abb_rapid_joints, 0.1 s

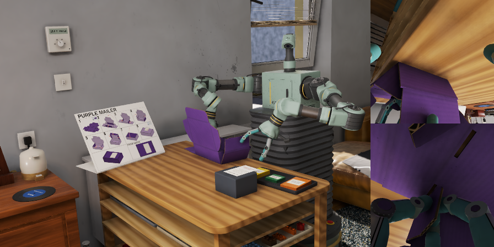R joints 95 26 -104 98 -130 90 147, 564 -110 781, 28 -4 -96, 14 99 -1, 0, tips 0 -8 142, 4 5 141, -6 5 142. L joints 63 58 -61 118 -124 81 99, 500 202 811, 33 -44 -83, 45 85 -27, 135, tips 0 76 146, 66 -38 147, -65 -37 147. Torso joints 211. Base. Camera 1780 1462 1312, -56 -80 -20, -81 58 -6
T_ROB_R: MoveAbsJ [95.4,25.9,-104.0,98.3,-130.1,90.0,146.6], vmax, fine, tool0;
T_ROB_R: g_MoveTo 0.0;
T_ROB_R: Set_thumb [0.0,-8.1,142.1];
T_ROB_R: Set_index [3.5,4.9,141.3];
T_ROB_R: Set_middle [-6.0,4.5,142.0];
T_ROB_L: MoveAbsJ [63.2,58.2,-60.5,118.2,-124.1,80.7,99.0], vmax, fine, tool0;
T_ROB_L: g_MoveTo 135.5;
T_ROB_L: Set_thumb [0.0,75.8,146.5];
T_ROB_L: Set_index [66.0,-37.8,146.6];
T_ROB_L: Set_middle [-65.5,-37.3,146.6];
Set_torso [211.0];
Set_base [0.0,0.0,0.0];

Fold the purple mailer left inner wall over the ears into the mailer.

T_ROB_R: MoveAbsJ [94.7,25.7,-106.7,104.1,-138.4,89.6,157.5], vmax, fine, tool0;
T_ROB_R: g_MoveTo 21.8;
T_ROB_R: Set_thumb [0.0,11.6,128.4];
T_ROB_R: Set_index [-18.8,-10.7,120.2];
T_ROB_R: Set_middle [19.5,-11.6,119.3];
T_ROB_L: MoveAbsJ [60.9,58.2,-59.1,120.2,-125.8,77.9,103.3], vmax, fine, tool0;
T_ROB_L: g_MoveTo 136.3;
T_ROB_L: Set_thumb [0.0,75.0,146.6];
T_ROB_L: Set_index [66.3,-37.7,146.7];
T_ROB_L: Set_middle [-66.4,-38.4,146.2];
Set_base [0.0,-0.1,0.0];
